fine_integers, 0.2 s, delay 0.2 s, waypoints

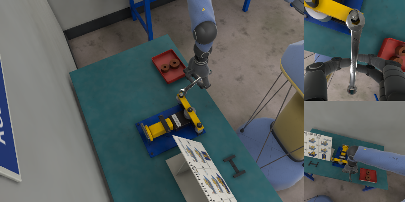R 526 -285 112, 2 -5 -100, 31 -95 5, 12, tips 0 -19 159, 15 16 160, -15 15 159. Base. Camera 909 352 1182, -11 -50 -86, -93 35 -8
52633,-28480,11220,30477,4908,109,1218,0,-1912,15859,1517,1591,16025,-1517,1521,15945,0,0,0

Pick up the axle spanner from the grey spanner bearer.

53191,-28469,11232,30391,5378,196,0,0,-1018,15316,1517,757,15580,-1517,703,15547,-5,3,-2
